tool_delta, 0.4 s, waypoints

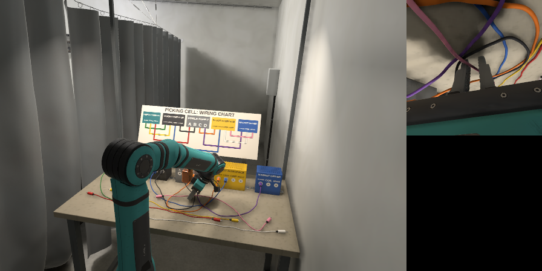R -39 697 1152, -48 87 13, -27 0 -96, 16. Base. Camera 721, 1 31 95, 100 -3 0

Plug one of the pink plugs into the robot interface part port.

R424495455497500495556 B500500500
